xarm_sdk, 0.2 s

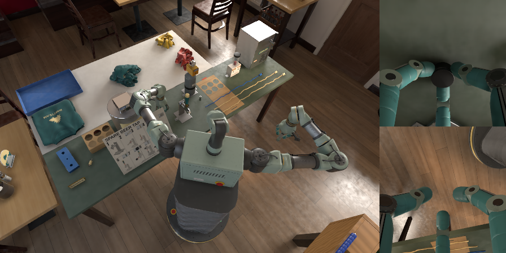R 318 -409 266, 0 0 -100, 0 100 0, 31, tips 0 -24 147, 20 12 147, -20 12 146. L 548 408 17, 0 0 -100, 89 46 0, 23, tips 0 20 146, 17 -10 146, -17 -9 146. Base. Camera -419 57 1385, 53 7 -85, 17 -98 3
right.set_servo_cartesian([318.0, -408.5, 265.6, 180.0, -0.2, 179.9])
right.set_gripper_position(184)
right.move_thumb(0.0, -23.7, 146.7)
right.move_index(20.1, 11.6, 146.6)
right.move_middle(-20.0, 11.7, 146.4)
left.set_servo_cartesian([548.0, 407.7, 16.9, -179.9, 0.0, 117.6])
left.set_gripper_position(138)
left.move_thumb(0.0, 19.7, 146.0)
left.move_index(17.0, -10.1, 146.3)
left.move_middle(-16.8, -9.2, 146.4)
base.move(0.0, 0.0, 0.0)

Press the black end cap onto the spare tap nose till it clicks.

right.set_servo_cartesian([318.2, -408.6, 265.6, 180.0, -0.2, 179.9])
right.set_gripper_position(183)
right.move_thumb(0.0, -23.0, 146.4)
right.move_index(20.6, 11.3, 146.4)
right.move_middle(-20.6, 12.2, 146.5)
left.set_servo_cartesian([548.2, 407.3, 19.1, -179.9, 0.0, 117.6])
left.set_gripper_position(109)
left.move_thumb(0.0, -10.2, 127.6)
left.move_index(-18.4, 10.9, 116.9)
left.move_middle(19.2, 11.2, 116.9)
base.move(0.0, -0.1, 0.0)
